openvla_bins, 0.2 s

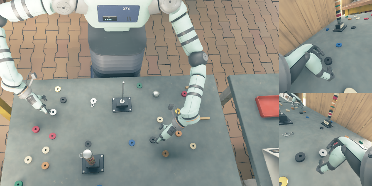R -442 60 1135, 34 21 92, 43 83 -35, 28, tips 13 11 91, 13 67 91, 5 37 62. L 85 197 1135, -51 18 84, 42 -80 42, 28, tips 13 -11 91, 13 -68 91, 5 -36 62. Base. Camera 1142, 10 -43 -90

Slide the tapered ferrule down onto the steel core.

136 142 133 128 128 128 73 128 132 127 128 125 127 128 128 127 128 128 128 128 128 128 90 128 128 128 128 128 128 128 128 128 128 128 128
